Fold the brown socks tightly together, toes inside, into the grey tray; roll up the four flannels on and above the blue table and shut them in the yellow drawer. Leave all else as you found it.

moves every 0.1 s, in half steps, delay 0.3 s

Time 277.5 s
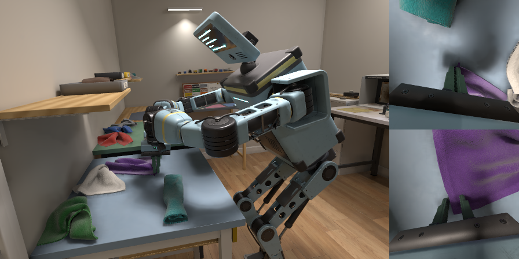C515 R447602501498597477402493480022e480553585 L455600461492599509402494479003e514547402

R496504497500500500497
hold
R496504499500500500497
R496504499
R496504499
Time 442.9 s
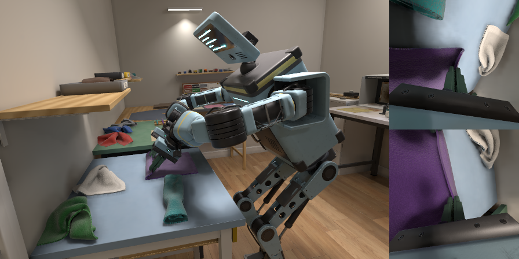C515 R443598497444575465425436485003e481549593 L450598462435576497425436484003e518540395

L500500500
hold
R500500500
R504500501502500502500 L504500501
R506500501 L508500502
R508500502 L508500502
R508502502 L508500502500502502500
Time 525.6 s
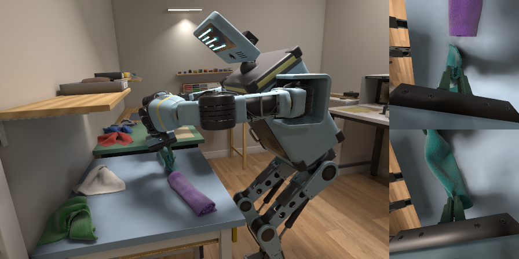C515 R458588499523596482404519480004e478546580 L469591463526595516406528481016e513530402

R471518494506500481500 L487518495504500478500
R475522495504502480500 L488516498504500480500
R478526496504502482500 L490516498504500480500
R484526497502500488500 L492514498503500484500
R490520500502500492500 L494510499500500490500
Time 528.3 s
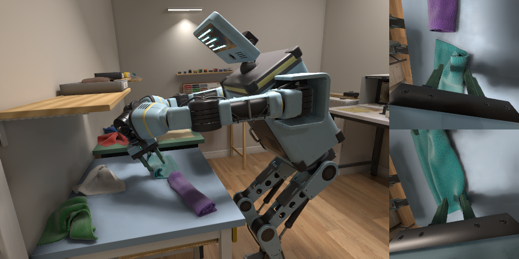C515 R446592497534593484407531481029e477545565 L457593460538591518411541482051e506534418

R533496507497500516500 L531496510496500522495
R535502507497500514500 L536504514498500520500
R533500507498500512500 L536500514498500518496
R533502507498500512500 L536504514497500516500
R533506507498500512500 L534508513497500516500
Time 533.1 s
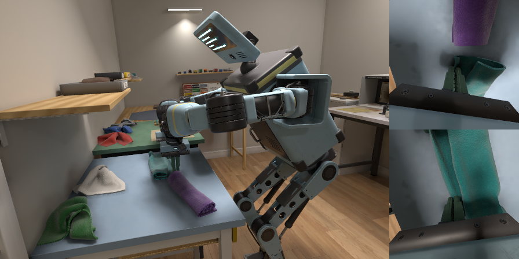C515 R464601499505597477402500479003e480551586 L475602463498599511402500480004e518530394

hold
R498506500 L498504498
R500504500 L498504498
hold
hold
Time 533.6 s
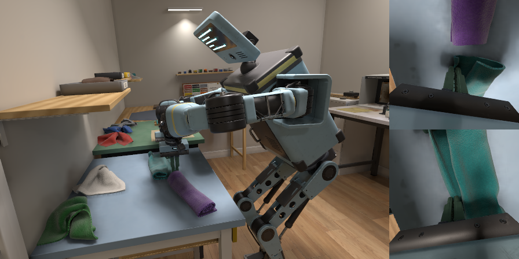C515 R463601498505597477402500479003e480551586 L474602463498599511402500480004e518530395

hold
R502492500 L498492500
R504478503 L498476500
R505460503502502500500 L498458500498500502500
R509446504 L498446500
R514440503 L500440500
R513440505 L502440500e504468499
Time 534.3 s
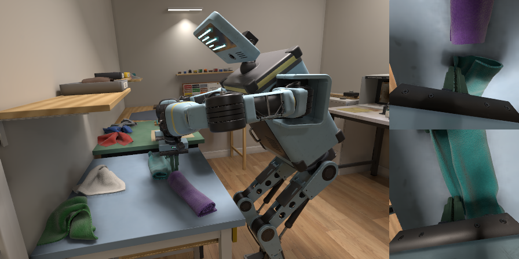C515 R464599499505597477402500479003e480550586 L474599463498599511402500480004e518529395

R513442505e498486502 L506442501e506464499
R513440505e496470501 L509440504
R513444505 L513442505
R513442505 L517442506
R517446506 L519446506
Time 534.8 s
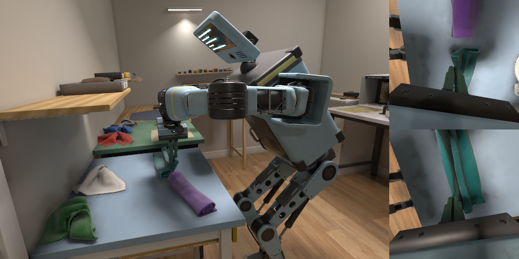C515 R467583500504597478402500480003e479544587 L474584463497599510402499480004e519520394

R517446506 L521446506
R521446506 L525446509
R525446507 L527448510e510468500
R527448508 L529448508
R529450508 L531450508
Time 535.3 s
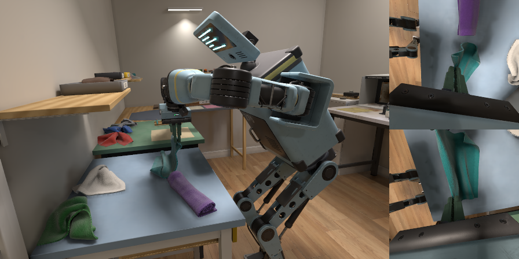C515 R471568501504597478402500480003e478536587 L479568464497599510402499480004e521513394

R533452509 L535452509
R539454508 L539456510
R543460509 L541460510
R547466510 L547466512e513476498
R551478512 L552476513e515476497
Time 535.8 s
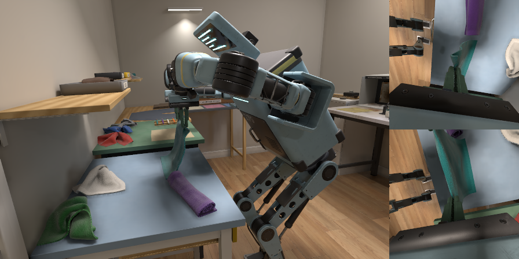C515 R479554503504598478402500480003e478528588 L487554467497599510402499480004e524505393

R554488513 L554488513e513482497
R557494512 L556494514e511486496
R559496510 L559498512e511486498
R559498510 L559500512
R559500510e502482498 L559500512500500498500
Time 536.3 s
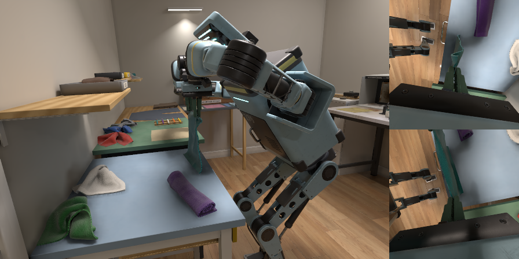C515 R492546507504598478402500480003e478523589 L500546470497600509402499480004e528499393

R559504512500500498500 L557502512
R559508512501500496500 L559508512501500496500
R553518511501500494500 L554520513501500494500
R547526510501500494500 L547528510501500494500
R527530506501500494500 L527530506501500494500
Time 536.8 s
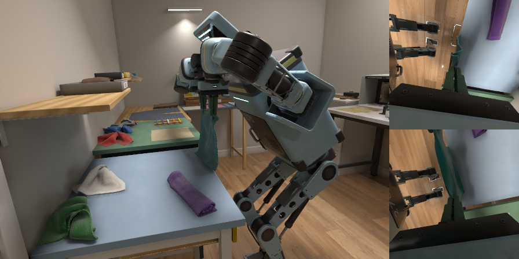C515 R510546510505598479402501480003e479519588 L518546474498600509402500479004e530496392

R508528502501500494500 L510526502501500494500e496508497
R500518500 L500516500
L498506500
hold
hold
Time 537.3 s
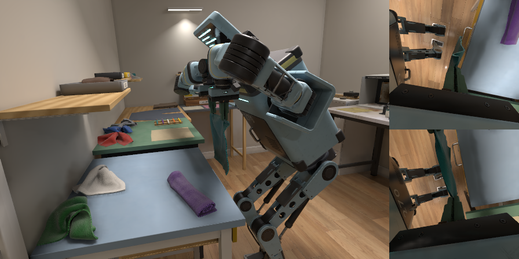C515 R518552512509597480402505480003e478523588 L526553476502599510402504479004e529497393

hold
hold
hold
hold
hold
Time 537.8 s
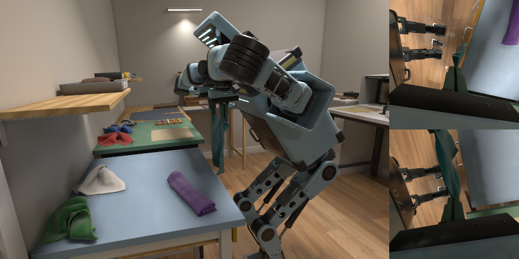C515 R518553512510597480402506480003e478523588 L526553475503599510402505479004e529497393

hold
hold
hold
hold
hold
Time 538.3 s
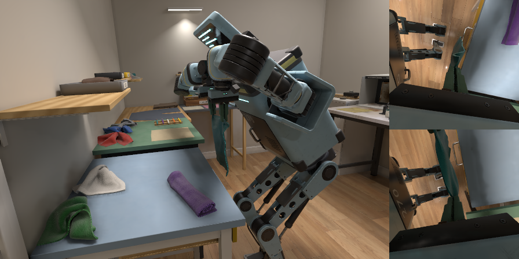C515 R518553512510597480402506480003e478523588 L526553475503599510402505479004e529497393

hold
hold
hold
hold
hold
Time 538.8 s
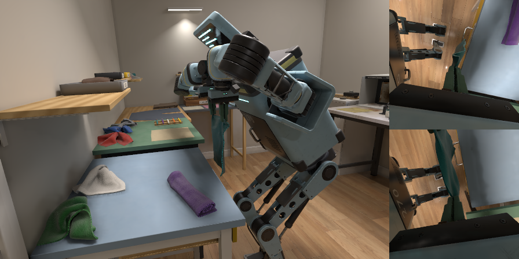C515 R518553512510597480402506480003e478523588 L526553475503599510402505479004e529497393

hold
hold
hold
hold
hold
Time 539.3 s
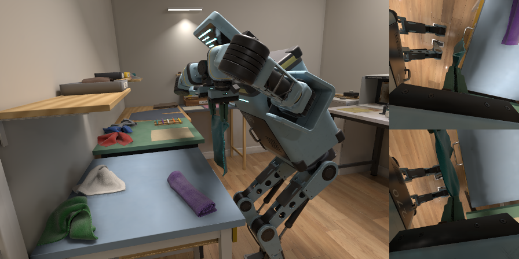C515 R518553512510597480402506480003e478523588 L526553475503599510402505479004e529497393

hold
hold
hold
hold
hold
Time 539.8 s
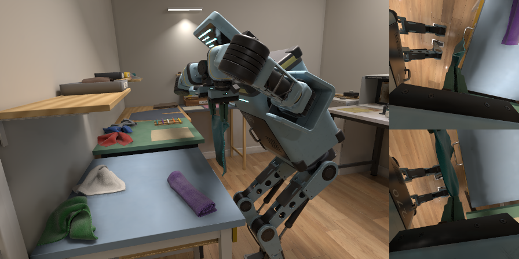C515 R518553512510597480402506480003e478523588 L526553475503599510402505479004e529497393

hold
hold
hold
hold
hold
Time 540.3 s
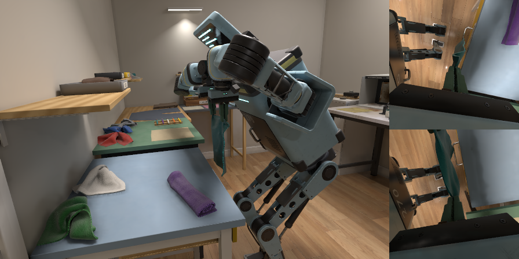C515 R518553512510597480402506480003e478523588 L526553475503599510402505479004e529497393

hold
hold
R498500500 L498500500
R490500498 L490500498
R480500498500500502500 L479500494502500502500
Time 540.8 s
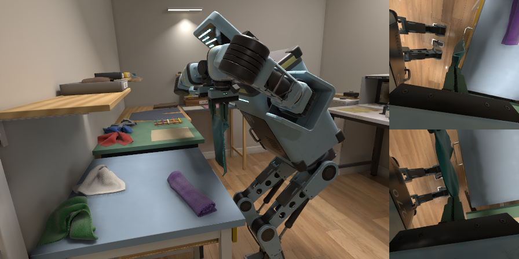C515 R518553512510597480402506480003e478523588 L526553475503599510402505479004e529497393

R466502495499500504500 L465498491501500504500
R457502491499498506500 L457498491499500504500
R453500492497498505500 L453500490499500506500
R453498492497500505500 L451500488499500506500
R453500490499500506500 L451500488499500506500e500504498
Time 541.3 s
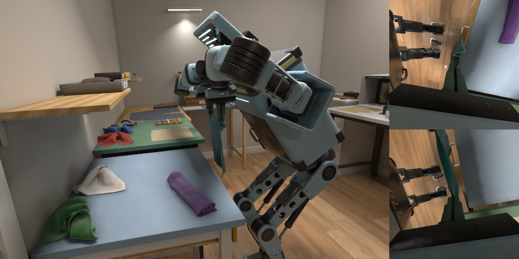C515 R512553511508598479402504480003e478525589 L520553474501599511402503480004e529499391

R453500490499500506500 L453500490499500506500e500500498
R453500490499500506500 L451498490499500506500
R453500492 L451500490499500504500
R451500490499500504500e500498498 L451500490499500506500
R451500490499500506500e500496498 L453500490499500506500
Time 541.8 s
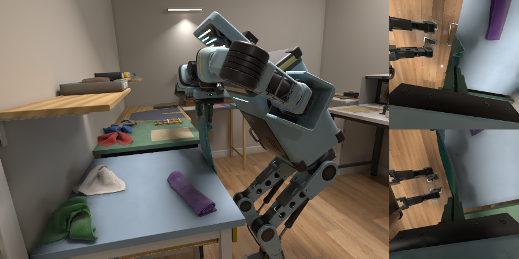C515 R501553508503597477402499479003e479526591 L508553471496599510402498480004e529501391

R453498490499500506500e500496500 L453498490499500506500
R453500490499500506500e499500494 L453500490499500506500
R451500490499500506500e499502496 L451500490499498506500
R451500490499500506500 L451498490499498506500
R453498490499500506500 L453498490499500506500
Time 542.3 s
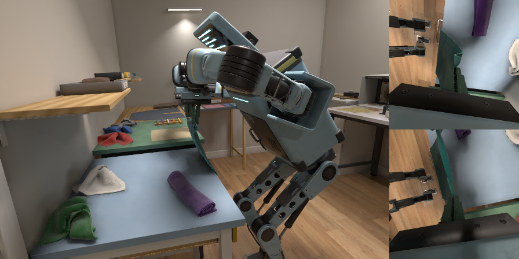C515 R487553506500597477402495479003e479526591 L495553469492599509402494480004e527503392

R453496490499500506500 L453498490499500506500
R453496490499500506500 L453498490499500506500
R451498490499500506500 L451498490499500506500
R451498490499500506500 L451498488499500506500e494498509
R453498490499500506500 L451496488499500506500
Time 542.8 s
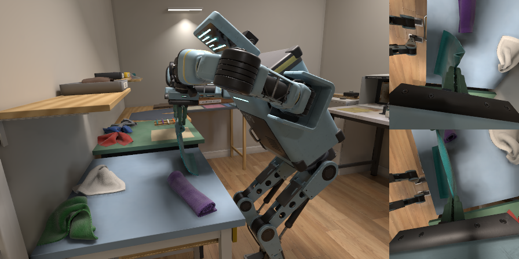C515 R474553503495597476403490479003e478527589 L482553466488599508403489479004e524504393

R453496492499500506500 L453496490499500506500
R451496492499502506500 L453498490498500508500
R451498490499502506500 L451498490498500508500
R455498491498500508500 L453496490499500506500
R463498492 L463496492499500506500
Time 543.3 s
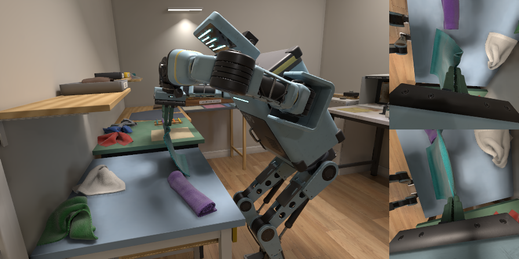C515 R461552500490596475403485479003e477527586 L469552463483598507403485480004e522505396

R475498495499500504500 L473498494
R486498497
R494498499 L496500499500500502500
hold
hold
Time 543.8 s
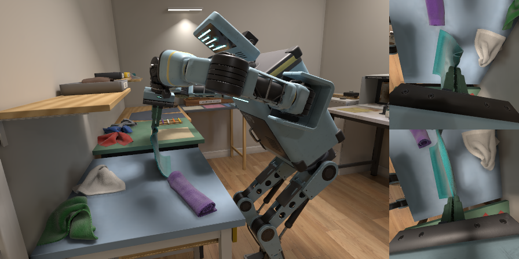C515 R450552498486595474404480480003e477526582 L457552461478597506404480480004e519506399

hold
hold
hold
R508500502 L506502501e502496498
R515502505 L514506503e505492497
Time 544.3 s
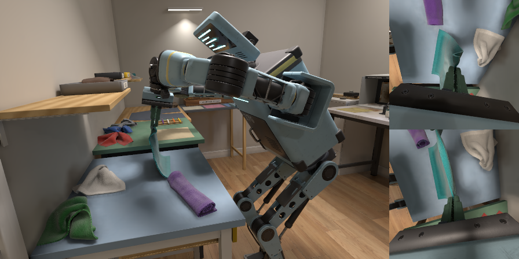C515 R449552497485595474404479480003e477526582 L457552461478597506404479480004e519506399

R523504507 L522512504
R529504506 L527516506500500498500
R531506506502500498500 L532516504
R531508508 L532516504500500498500
R531510508500500498500 L529516506500500498500
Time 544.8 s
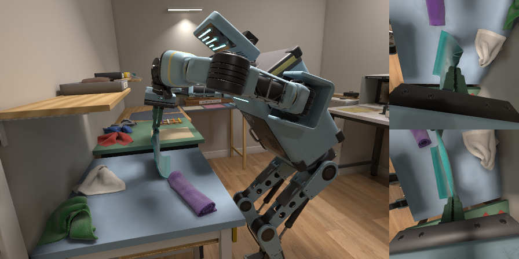C515 R452552498485595473404479480003e477526584 L460553462477597506404479480004e520506398

R531510508501500496500 L527514506498500498500
R531512506 L527514506498500498500
R531514506500500498500 L527514506501500496500
R529516506500500498500 L527514506
R529518506501500496500 L527514506500500498500
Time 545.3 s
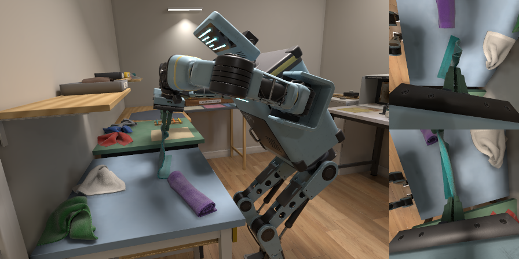C515 R461554500487596474404481480003e478528587 L468557463479598506404481480004e522507395

R529520506 L527514506500500498500e505498495
R529520506501500496500 L527516506501500496500
R527518506 L525516505501500496500
R525520505501500496500e502504509 L524520505501500494500
R525522505501500494500 L524522505
